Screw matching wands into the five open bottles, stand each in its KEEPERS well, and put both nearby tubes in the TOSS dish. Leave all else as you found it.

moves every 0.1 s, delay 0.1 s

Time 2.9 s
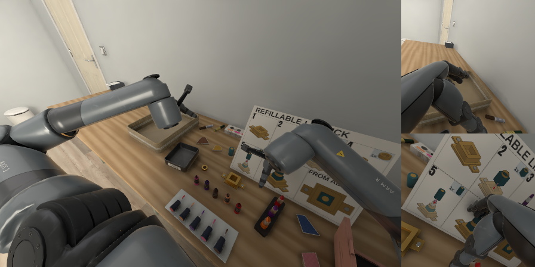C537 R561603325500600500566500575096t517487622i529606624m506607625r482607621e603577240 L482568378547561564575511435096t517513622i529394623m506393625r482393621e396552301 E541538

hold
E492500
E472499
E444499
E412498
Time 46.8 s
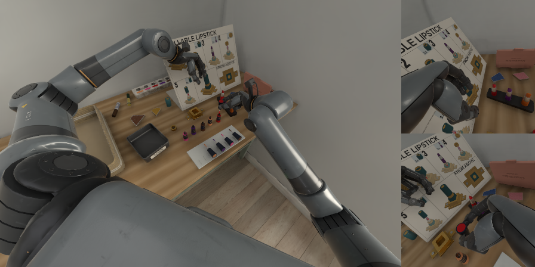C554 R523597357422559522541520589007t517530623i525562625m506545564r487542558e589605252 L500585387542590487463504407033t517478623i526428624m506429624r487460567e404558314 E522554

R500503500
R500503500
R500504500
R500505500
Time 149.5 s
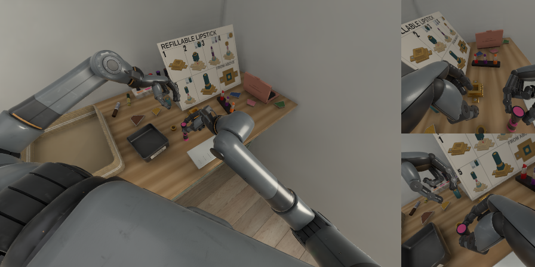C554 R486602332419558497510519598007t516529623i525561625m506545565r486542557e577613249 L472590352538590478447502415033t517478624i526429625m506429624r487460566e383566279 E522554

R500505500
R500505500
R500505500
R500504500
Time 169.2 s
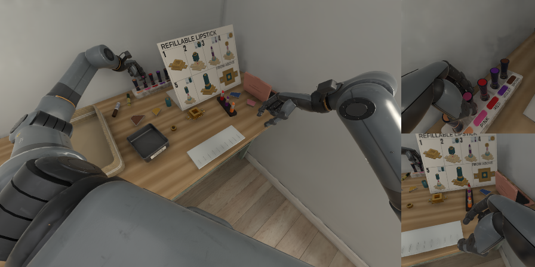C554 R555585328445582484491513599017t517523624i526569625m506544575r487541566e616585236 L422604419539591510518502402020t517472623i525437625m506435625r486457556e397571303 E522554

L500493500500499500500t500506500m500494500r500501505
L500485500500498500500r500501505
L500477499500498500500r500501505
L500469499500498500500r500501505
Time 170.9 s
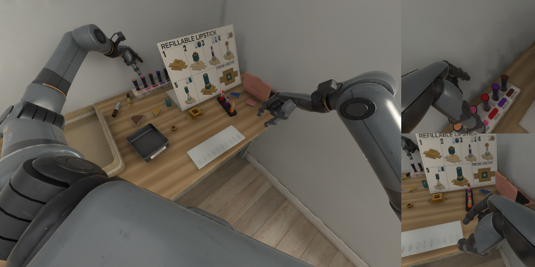C554 R555585328445582484491513599017t517523624i526569625m506544575r487541566e616585236 L422589419539592511522502402067t517510623i529397624m506457580r487459567e396565304 E522554

Lm500500496
L499500499500499500500t501498501i500502501
L497501497500497499500t500492502i499508501m500499498
L495501495500494499500t500489502i499511501
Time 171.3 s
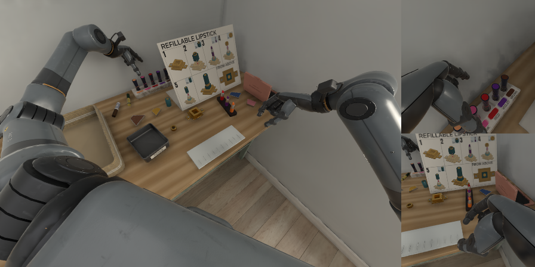C554 R555585328445582484491513599017t517523624i526569625m506544575r487541566e616585236 L422589418539591511523502403068t517512622i529398625m506457575r487459567e395565303 E522554

L490501491500488499500t500487501i499511500
L486502486499483499500i499509499
L483504481499480499500i499509499
L480505479499476499500i499510500
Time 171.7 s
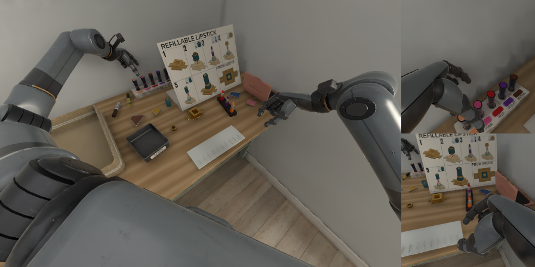C554 R555585328445582484491513599017t517523624i526569625m506544575r487541566e616585236 L417590414537591519543501410047t517498626i527412625m506456575r487459567e389560295 E522554

L479508479499474498500t500498498i499512500e487483479
L480512480499474498500t500492499i499512500
L479519480499474498500t500489500i500505500
L480522482499474498500t500489500i500505500
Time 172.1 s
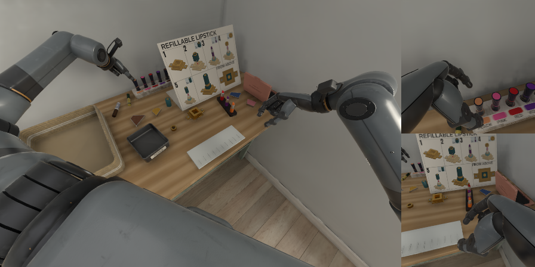C554 R555586328445582484491513599017t517523624i526569625m506544575r487541566e616585236 L407595405529590531574499432035t517492624i526426625m506456575r487459567e384553287 E522554

L484523484498474498500t500490500i500503500
L488521486498474499500t500491500
L494517488499473499500t500501500i500503500e504507509
L499513490499473498500t500495499i499509498m500500498r500500498e506514512
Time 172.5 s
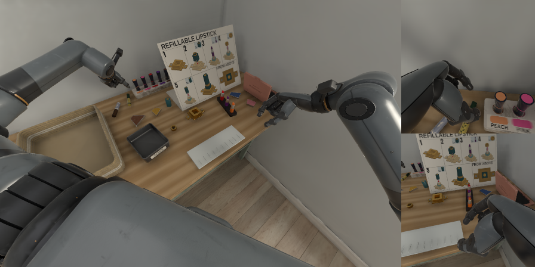C554 R555585328445582484491513599017t517523624i526569625m506544575r487541566e616585236 L400604399517590539594497466021t517481624i526429625m506456575r487459567e385554288 E522554

L502510491498473498500t500497500i500501500m500500501r500501500
L504507493498473498500t500494499i500503499m500501500
L506507494499474498500t499498500i500495501m500500501r500500501
L507506494499475498500
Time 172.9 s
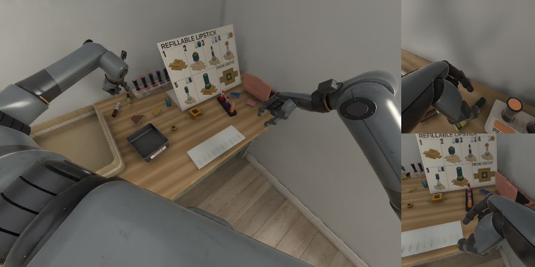C554 R555585328445582484491513599017t517523624i526569625m506544575r487541566e616584236 L401608395503590543600494506016t517477623i525434624m506456575r487460567e389560296 E522554

L506506494498477499500e514505520
L505505495498480499500e513497519
L503502498499488499500e508496512
L502501499500496500500
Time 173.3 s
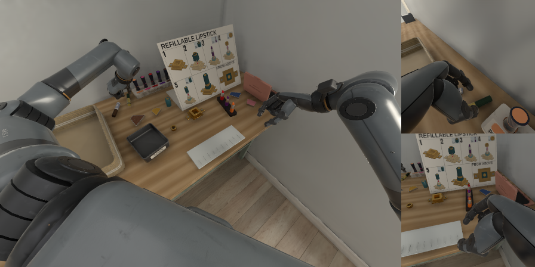C554 R555586328445582484491513599017t517523624i526569625m506544575r487541566e616585236 L402610393491591540592492538018t516477623i526430625m506456575r487460567e394561303 E522554

hold
hold
hold
L501500501 B500500501
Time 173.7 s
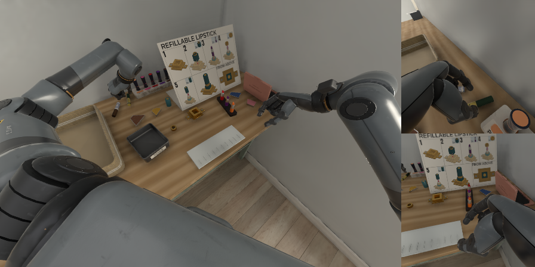C554 R555585328445582484491513599017t517523624i526569625m506544575r487541566e616585236 L403610393490591540592493539018t516477623i526430625m506456575r487460567e394561303 E522554

R499500500 L502500501 B500500503
R498500501 L502500501 B500500505
R497500502500499500500 L503500502 B500500507
R496500502 L504500503500501499500 B500500508
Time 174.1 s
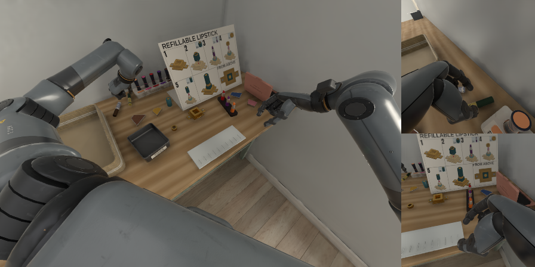C554 R555585328445582484490513599017t517523624i526569625m506544575r487541566e616585237 L404610393490591540592493539018t516477623i526430625m506456575r487460567e395561304 E522554

R496500502 L506500504500502500500 B500500510
R497499501500499500500 L509500504500502500500 B500500512
R497499501 L511500505500502500500 B500500513
R497500501 L513500506500502500500 B500500514
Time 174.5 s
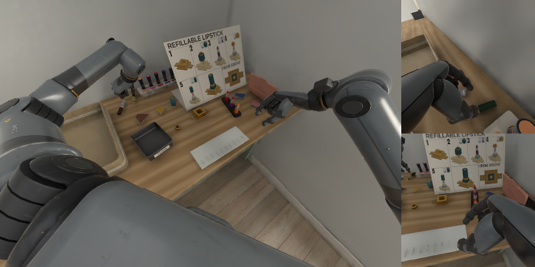C554 R553585329445582483489513599017t517523624i526569625m506544575r487541566e616584238 L407610395491591540593492536018t516477623i526430625m506456575r487460567e397562306 E522554

R498500501500499500500 L515500507500502500500 B500500516
R498500501 L516499508500503500500 B500500517
R497500501 L518500509500503500500 B500500519
R498500501 L520500509500503500500 B500500519
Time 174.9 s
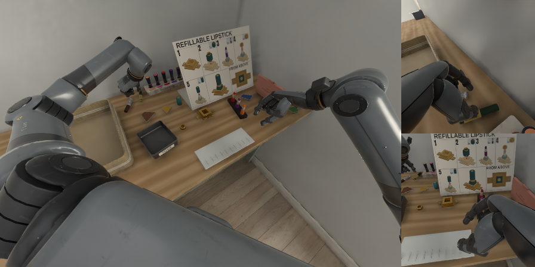C554 R552585329445582483488513598017t517523624i526569625m506544575r487541566e615585239 L415610399493591541594493533018t516477623i526430625m506456575r487460567e401564310 E522554

R498500501500499500500 L522500509500504500500 B500500520
R498500501 L524500510500504500500 B500500521
R498500501 L525500510501504500500 B500500523
L526500510501504500500 B500500523
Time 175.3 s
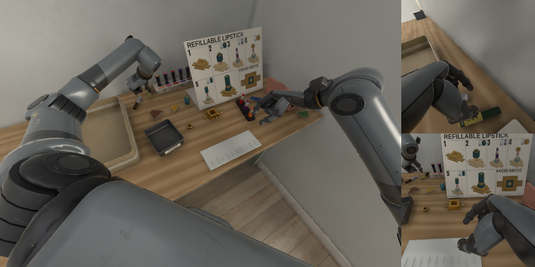C554 R551585330445582482487513598017t517523624i526569625m506544575r487541566e615584240 L425610403495591541596493527018t516477623i526430625m506456575r487460567e406566314 E522554

R499500501 L527500510500504500500 B500500524
L528500510500504500500 B500500524
R499500500 L530500509500505500500 B500500524
L531500509500505500500e519506510 B500500524
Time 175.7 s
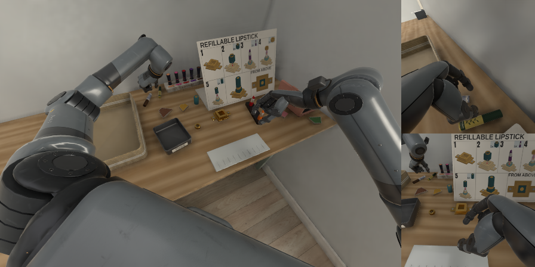C554 R551585330445582482487513598017t517523624i526569625m506544575r487541566e615584241 L438610407498591541598493521018t516477623i526430625m506456575r487460567e414567320 E522554

L531499508500505499500e520506510 B500500524
L530500508500505499500 B499500524
L531500508501505500500 B499500524
L530500507501504500500 B500500523
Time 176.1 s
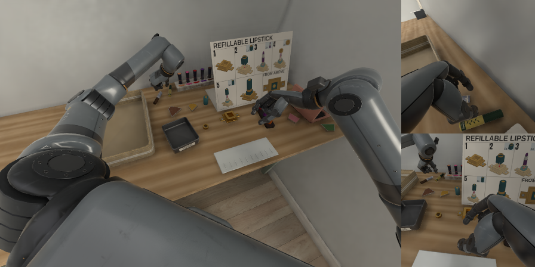C554 R551586330445582482487513598017t517523624i526569625m506544575r487541566e615585241 L451611411501591541599492514018t516477623i526430625m506456575r487460567e423569324 E522554

R501499500 L531499506500504500500 B500500523
L531500506500505500500 B500500522
R501500499 L530500505500505500500 B500500521
R501500499 L528500504500504500500 B500500520
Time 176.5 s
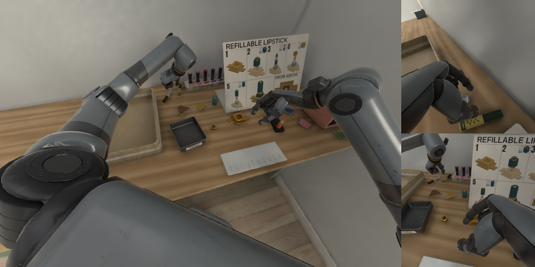C554 R551586330445582482487513598017t517523624i526569625m506544575r487541566e615585240 L465611414504591541599492507018t516477623i526430625m506456575r487460567e432569327 E522554

R502500499 L528499504500504500500 B500500519
R502500499 L527500503500504500500 B500500518
R502500499 L525500502500504500500 B500500517
R502500499500501500500 L524500502501504500500e515502502 B500500516
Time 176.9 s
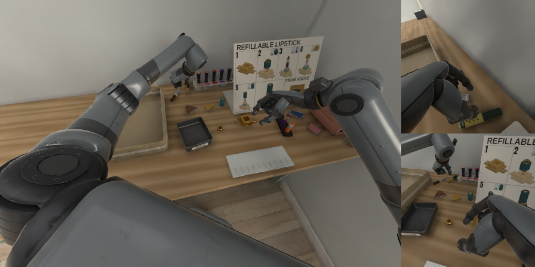C554 R552586330445582482487513598017t517523624i526569625m506544575r487541566e615585240 L477610415506591540600493501018t516477623i526430625m506456575r487460567e440568330 E522554

R502500498 L522500502501504500500e515503502 B500500514
R502500498 L521499502500503500500 B500500512
R503499498 L520499501500503500500 B500500511
R503499499500501500500 L517500500 B500500510
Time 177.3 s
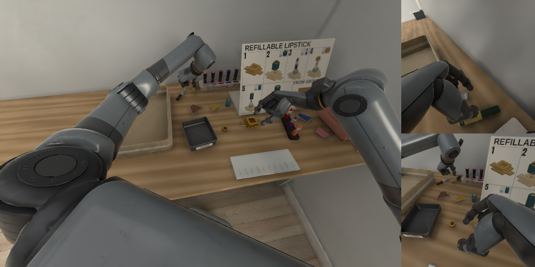C554 R553585329445582483488513598017t517523624i526569625m506544575r487541566e616584239 L486610416508591540600493496018t516477623i526430625m506456575r487460567e447568331 E522554

R502500499 L514500500500502500500 B500500508
R502500498 L513500500500502499500 B500500506
R503500498500501500500 L511500500500502500500 B500500504
R503500498 L509499500
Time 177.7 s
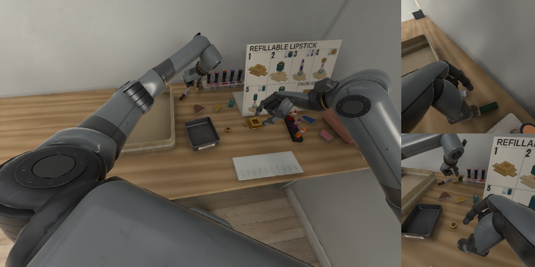C554 R554585328445582483490513599017t517523624i526569625m506544575r487541566e616584238 L492610416510591540599493493018t516477623i526430625m506456575r487460567e451567331 E522554

R503500498 L507499500500501500500
R503500498500501500500 L504500500
R503500498 L504501500
hold
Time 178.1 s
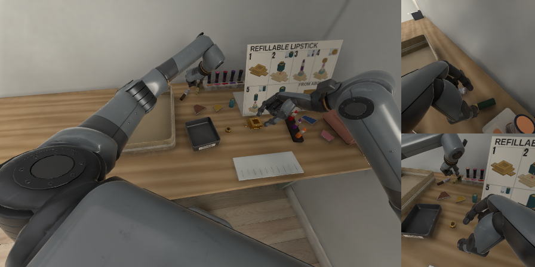C554 R555585328445582484491513599017t517523624i526569625m506544575r487541566e616584236 L494610416510591540599493492018t516477623i526430625m506456575r487460567e453567331 E522554

R500500500
hold
hold
L500503500t500499500i500501500
L501507500t501496500i500504499m500500499r500500499
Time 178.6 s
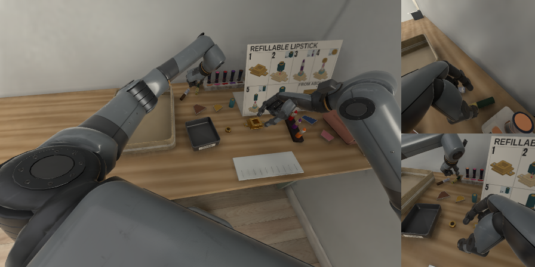C554 R555585328445582484491513599017t517523624i526569625m506544575r487541566e616584236 L495611416510591540599493492017t516477623i526430625m506456575r487460567e453567331 E522554

L502511500t501500500i500501500m500501500r500500499e501498500
L502515501501501500500m500500501r500501500e500496501
L501515501t500501500m500500501r500500501e500496501
L500514500t500498500i500502500e501497501
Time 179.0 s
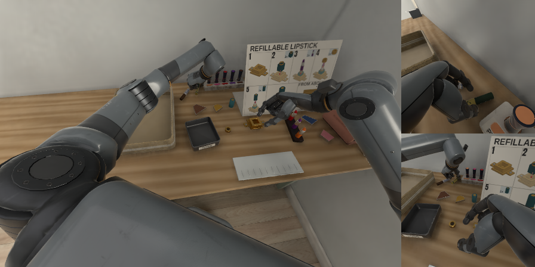C554 R555585328445582484491513599017t517523624i526569625m506544575r487541566e616584236 L495617417510591541599493491016t517476623i525431625m506456575r487460567e454566331 E522554

L500510500t500496500i500505500e502497501
L500507500e502498501
L500503499t500496500i500505500e501498501
L500502499i500505500e500497501
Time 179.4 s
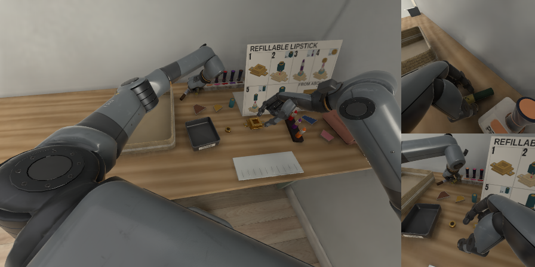C554 R555585328445582484491513599017t517523624i526569625m506544575r487541566e616584236 L495620417510591541599493491010t517473623i525436625m506456575r487460567e454565332 E522554

Lt499497500i499505500
Lt499497500i499505500
Lt499496500i499506500
Lt499496500i499506500
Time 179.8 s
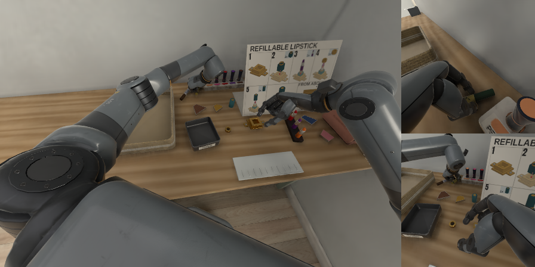C554 R555585328445582484491513599017t517523624i526569625m506544575r487541566e616584236 L495620417510591541599493491006t517471624i525441626m506456575r487460567e454564332 E522554

Lt500497499i500504498m500500499r500500499
Lt500492497i499508496m500500497r500500497
L500502500t501486496i499513494
L499498500t501485496m500500497r500500497
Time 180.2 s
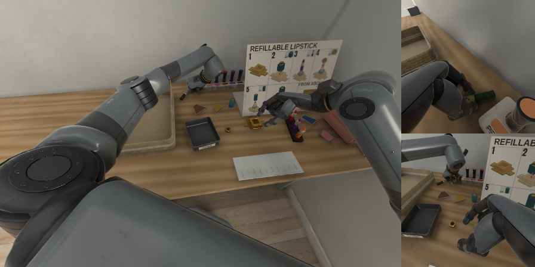C554 R555585328445582484491513599017t517523624i526569625m506544575r487541566e616584236 L496620417511591541599492491004t517470623i524443624m506456573r487460565e454564332 E522554

L499493500m500500497r500500497
L499486498500501500500t503489497i499511496m500500497r500500497e495488503
L500480495499503501500t504494499i500507498m500500497r500500497e491483503
L500476486498507502500t504495499m500500497r500500497e480481502
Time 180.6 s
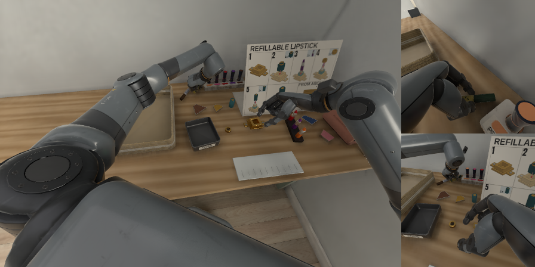C554 R555585328445582484491513599017t517523624i526569625m506544575r487541566e616584236 L495615415511591540599493489003t515468623i524443625m506456569r487460561e452560333 E522554

L499476476498511503500t503496499i499506498m500500497e470486500
L497478464497516504500t502494498i499507497m500500497r500499498e460490496
L497481454495520505500t502492498i499509497m500500497r500499498e457488493
L496483449495522506500t502490498i499509497e457487490
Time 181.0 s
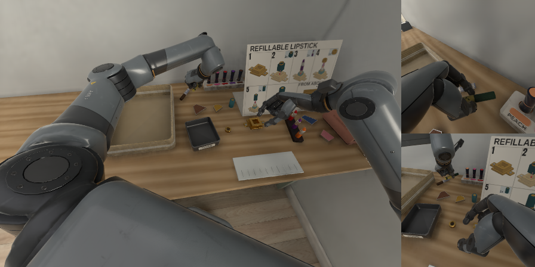C554 R555585328445582484491513599017t517523624i526569625m506544575r487541566e616584236 L495605400514593533594498467004t517469623i524443625m506456566r487459559e436554331 E522554

L495484447495523506500t502489497i499511496m500499498r500499498
L494485447495522506500t503488497i499512495
L493486447495521506500t503487496i499514494r500499499
L496490448495520506500
